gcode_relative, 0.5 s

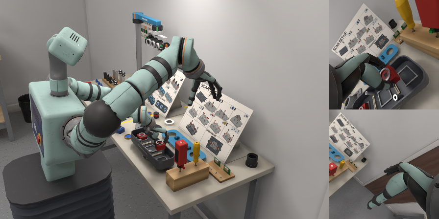R 391 -405 1323, 0 1 -100, 100 0 0, 81, tips 13 -10 103, 18 89 104, 3 90 105. L 447 -26 922, 0 0 -100, -100 1 0, 36, tips 12 -13 104, 18 -61 105, 4 -62 105. Base. Camera -163 -1120 1746, 44 77 -46, 87 -49 1

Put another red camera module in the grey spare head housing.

T1 G91 G1 X-0.2 Y0.5 Z0.2
T2 G91 G1 X1.3 Y-22.4 Z-40.0 A0.1 B-0.2 C1.0 S21.6
